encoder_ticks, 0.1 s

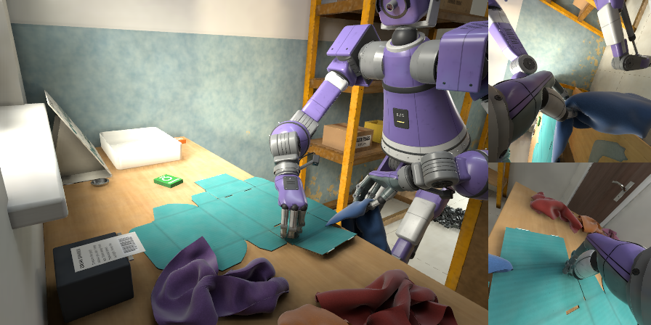R joints 71 6 -47 71 46 -55 -19, 573 93 755, 7 10 -99, 53 84 12, 0, tips 14 54 119, 21 42 122, 4 48 123, -13 51 122. L joints 14 40 -13 126 81 -65 -101, 315 95 761, 41 -36 -84, 42 89 -17, 0, tips 16 -35 125, 22 -50 125, 9 -51 127, -13 -49 123. Torso joints 384. Base. Camera 1036 560 1155, -53 -78 -33, -83 55 2
2851,2111,1512,2860,2566,1417,1827,0,14,54,119,21,42,122,4,48,123,-13,51,122,2212,2508,1905,3482,2969,1309,902,0,16,-35,125,22,-50,125,9,-51,127,-13,-49,123,384,0,0,2048

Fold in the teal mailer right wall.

2843,2105,1506,2826,2568,1436,1807,0,18,71,110,19,34,118,5,42,121,-13,51,122,2197,2513,1908,3498,2966,1313,907,0,19,-70,109,19,-31,117,5,-38,120,-13,-47,122,383,0,0,2048
